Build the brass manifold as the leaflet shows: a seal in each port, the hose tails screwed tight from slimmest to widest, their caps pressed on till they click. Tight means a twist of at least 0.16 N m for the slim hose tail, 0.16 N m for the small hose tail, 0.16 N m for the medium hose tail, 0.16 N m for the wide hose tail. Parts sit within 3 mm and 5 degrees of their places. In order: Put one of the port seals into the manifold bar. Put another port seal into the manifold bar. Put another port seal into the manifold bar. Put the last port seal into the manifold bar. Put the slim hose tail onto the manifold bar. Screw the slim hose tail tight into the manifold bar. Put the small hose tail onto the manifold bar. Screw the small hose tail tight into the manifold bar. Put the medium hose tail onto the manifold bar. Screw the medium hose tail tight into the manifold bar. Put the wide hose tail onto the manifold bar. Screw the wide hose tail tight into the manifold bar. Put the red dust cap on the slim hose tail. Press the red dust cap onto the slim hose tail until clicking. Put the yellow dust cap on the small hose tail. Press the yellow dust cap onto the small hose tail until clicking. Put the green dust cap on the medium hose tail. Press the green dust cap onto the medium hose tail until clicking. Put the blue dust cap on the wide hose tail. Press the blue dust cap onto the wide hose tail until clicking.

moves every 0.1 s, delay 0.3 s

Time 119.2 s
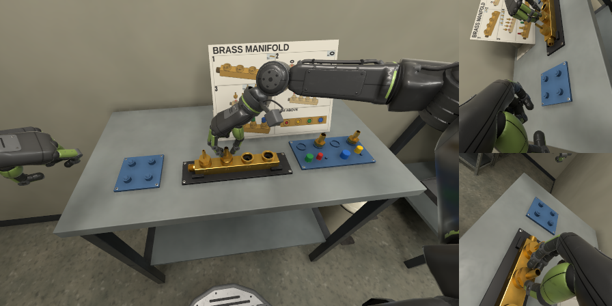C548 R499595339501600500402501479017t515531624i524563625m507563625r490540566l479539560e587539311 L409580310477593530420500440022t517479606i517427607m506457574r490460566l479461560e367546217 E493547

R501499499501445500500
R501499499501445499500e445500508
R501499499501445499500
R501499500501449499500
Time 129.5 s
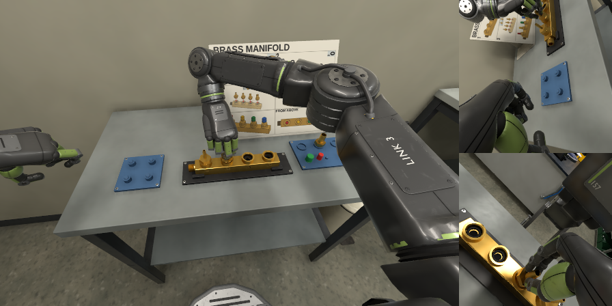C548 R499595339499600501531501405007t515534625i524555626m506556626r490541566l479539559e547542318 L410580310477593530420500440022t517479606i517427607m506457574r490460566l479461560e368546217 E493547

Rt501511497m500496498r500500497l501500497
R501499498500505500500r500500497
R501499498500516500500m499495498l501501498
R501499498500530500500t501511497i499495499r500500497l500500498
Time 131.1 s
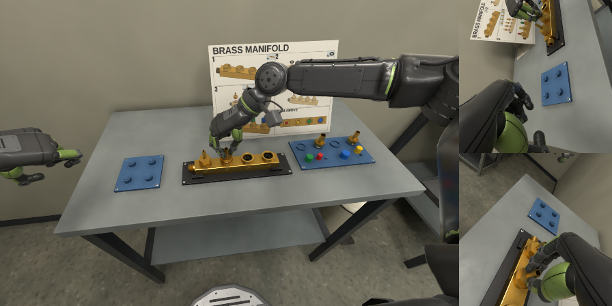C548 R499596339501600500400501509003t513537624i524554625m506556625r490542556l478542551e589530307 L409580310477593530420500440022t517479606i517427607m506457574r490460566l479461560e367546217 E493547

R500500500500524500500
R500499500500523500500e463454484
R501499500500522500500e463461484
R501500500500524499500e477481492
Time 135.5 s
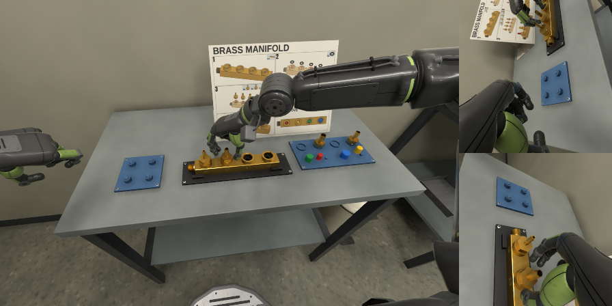C548 R499598339500600500407500538042t515518624i524575625m506576625r490541566l478539559e591530306 L409581310477593530420500440022t517479606i517427607m506457574r490460566l479461560e367546217 E493547

hold
hold
Rt500505500i500496500m500496500
hold
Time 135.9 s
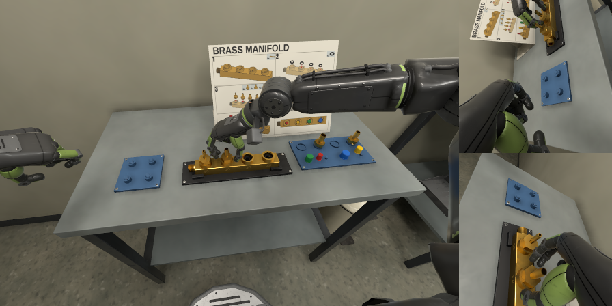C548 R499600339500600500405500533042t515518624i524575625m506576625r490541566l478539559e591532307 L409581310477593530420500440022t517479606i517427607m506457574r490460566l479461560e367546217 E493547

Rm500496500
Rt500504500i500496500m500496500
Rm500496500
Rt500504500i500497500m500496500
Rt500504500i500496500m500496500
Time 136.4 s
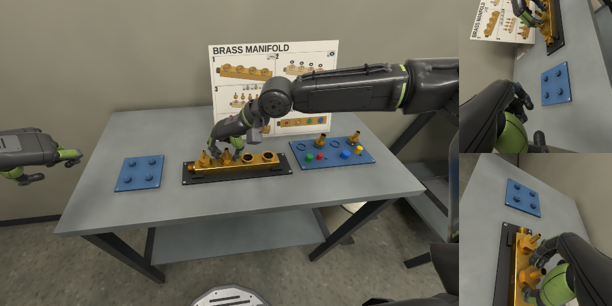C548 R499600339500600500406500533033t515523624i524571625m506571625r490541566l478539559e591532307 L409581310477593530420500440022t517479606i517427607m506457574r490460566l479461560e367546217 E493547

Rt500499500m500496500
Rt500504499i500499500m500499500
Rt501513497i499496499m500496498r500500498l500500498
Rt502522494i499492498m500492497r500500497l501500497
R502499499t502523493i499491497m500491496
R501499499500502500500t502523493i499489497m500489496r500500497l501501497
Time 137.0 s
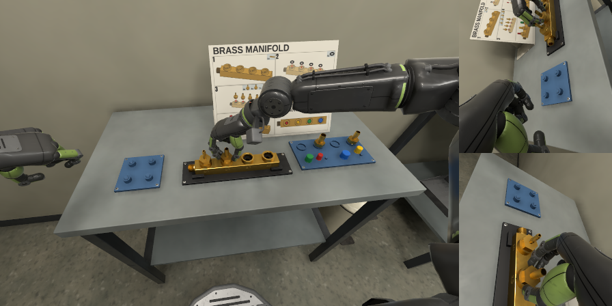C548 R499600339500600500406500533027t515524624i524567625m506567625r490541566l478539559e591532307 L409581310477593530420500440022t517479606i517427607m506457574r490460566l479461560e367546217 E493547

R501499499500513499500i498489497r500500497e496484497
R502499499500524499500l500501498
R502499499500529500500m499489496r500500497l500500498e495491499
R502499499500531500500e499509504
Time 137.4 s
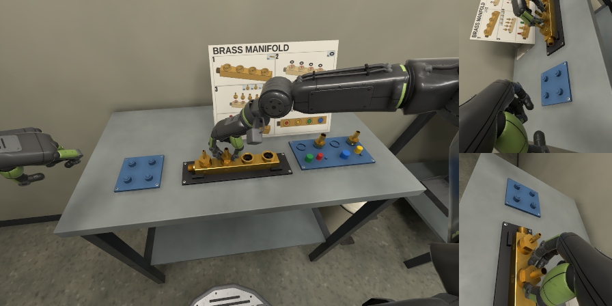C548 R499600339500600500407500536025t515527624i524567625m507566625r490541562l479540555e590530306 L409581310477593530420500440022t517479606i517427607m506457574r490460566l479461560e367546217 E493547

R502499500500533500500t503522493r500501497l500501498e497518508
R502499500500540500500
R502499499500547500500
R501499499501551500500r500501498l500501499
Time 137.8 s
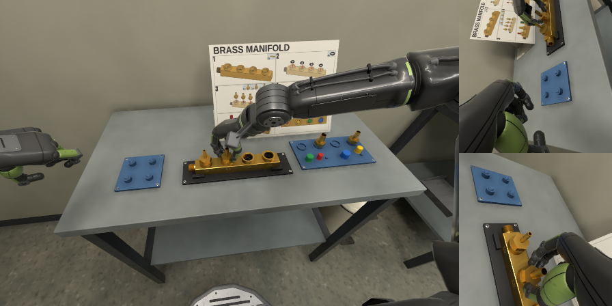C548 R500600339501600499430501572024t515527624i524567625m507567625r490541559l479540553e589530308 L409580310477593530420500440022t517479606i517427607m506457574r490460566l479461560e368546217 E493547

R501499500500554500500
R502499500500554500500e449494510
R502499499500554499500e447492506
R502499499500551499500
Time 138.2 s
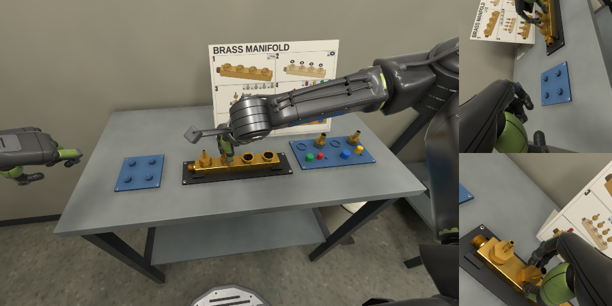C548 R499600339500600499493501600024t516527624i524567625m506566625r490542557l478542551e574530313 L409580310477593530420500440022t517479606i517427607m506457574r490460566l479461560e367546217 E493547

R502499499500546500500
R502499499500540500500e472507502
R502499498500534500500e475502500
R502499499500528500500t508522493i499492497r499501500e478497498
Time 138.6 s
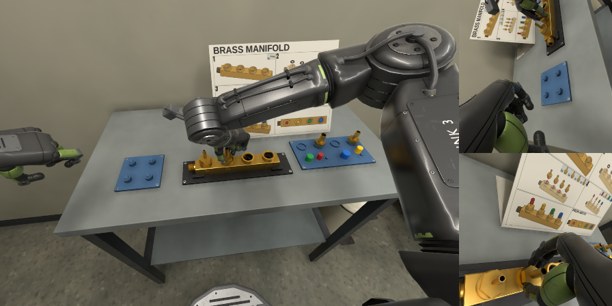C548 R500600339499600500564501577024t512527624i524566625m507567625r490542556l478542551e556530316 L410580310477593530420500440022t517479606i517427607m506457574r490460566l479461560e368546217 E493547

R501499500500524500500e481493496
R501499500500520500500t512521493m499492497e484491495
R501498500500516500500
R502498500500511500500t515521494i497491498
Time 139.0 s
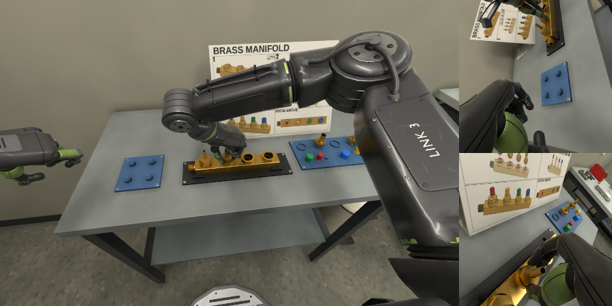C548 R500600338499600500592501539021t508528623i524565624m506564624r490543556l478542551e547530315 L410580310477593530420500440022t517479606i517427607m506457574r490460566l479461560e368546217 E493547

hold
hold
Rt514520494i498491497m500493497
Rt507509498i499496499m500497499
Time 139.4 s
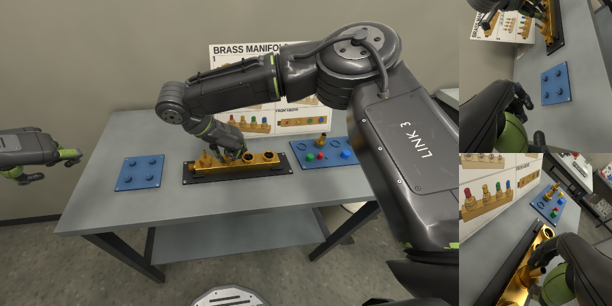C548 R500600338500600500598500520020t508529623i525565625m505564624r490543556l478542551e544529314 L410580310477593530420500440022t517479606i517427607m506457574r490460566l479461560e368546217 E493547

Rt500499500i500501500m500501500
Rt500498500i500503500m500503500
Rt500496500i500505500m500505500
Rt504489500i500511500m500511500r500499502l500499501
Rt507488501i500508501m500510501r500500504l501498505
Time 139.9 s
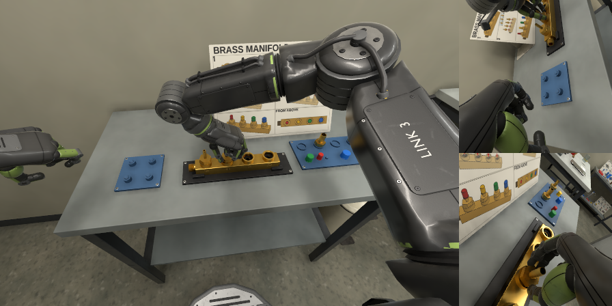C548 R500600338500600500598500519024t507526623i524566625m505565624r490543556l478542551e544529314 L410580310477593530420500440022t517479606i517427607m506457574r490460566l479461560e368546217 E493547

Rt507492501m501507501r500499504l500499503
Rt504499501i499501500r500498507l501499505
Rl501499504
Rt501502500r500499504
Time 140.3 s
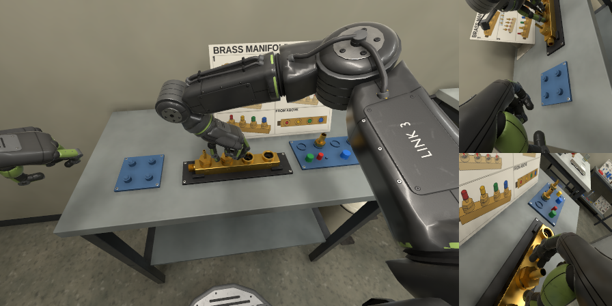C548 R500600338500600500598500519046t513515624i525576626m506576625r490542560l478540555e544529314 L410580310477593530420500440022t517479606i517427607m506457574r490460566l479461560e368546217 E493547

R501493499500497501500i500501500r500500502l500500502
R501484499500494500500l500500501
R503475500500489500500e505480494
R507470501501485500500e509468489
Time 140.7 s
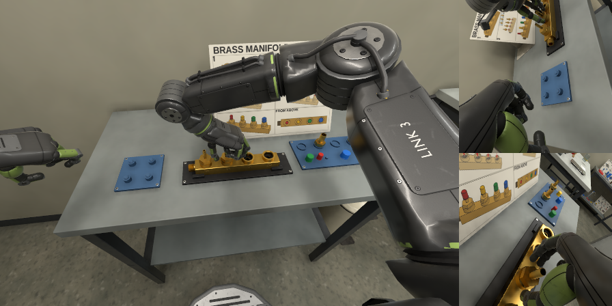C548 R500599338499600500598501521045t515517624i524576625m506577625r490540565l479539559e545528314 L410580310477593530420500440022t517479606i517427607m506457574r490460566l479461560e368546217 E493547

R515473502502483499500e516468488
R524482504504483498500e525478491
R531491506505483498500e533486493
R535496508506483497500
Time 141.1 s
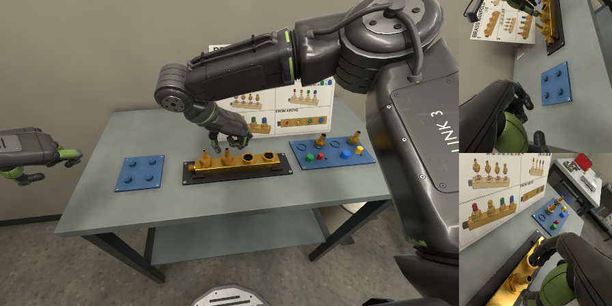C548 R503588339500600502592499540045t515517624i524577625m506577625r490540566l479539559e550517310 L410581310477593530420500440022t517479606i517427607m506457574r490460566l479461560e368546217 E493547

R537498508507483497500
R536498507506483497500
R537498507506483497500e545502491
R537498508507483497500
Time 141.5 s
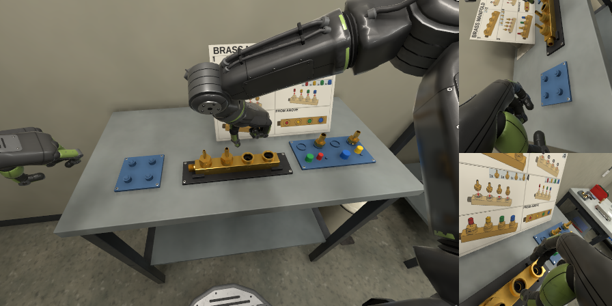C548 R517586343502599511578491562045t515517624i524577625m506577625r490540566l479539559e565512307 L410580310477593530420500440022t517479606i517427607m506457574r490460566l479461560e367546217 E493547

R537499508506483498500
R537499508505483498500
R538499508505483498500
R538499508504483498500e557527473
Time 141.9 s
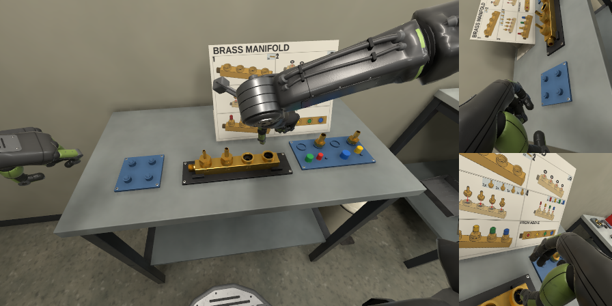C548 R532585347503598520559482579045t515517624i524577625m506577625r490540566l479539559e585514302 L409580310477593530420500440022t517479606i517427607m506457574r490460566l479461560e367546217 E493547

R538499508503482498500e559539469
R540499509502482497500e556540462
R540499509501482497500e545537459
R540500510499482498500e537534458
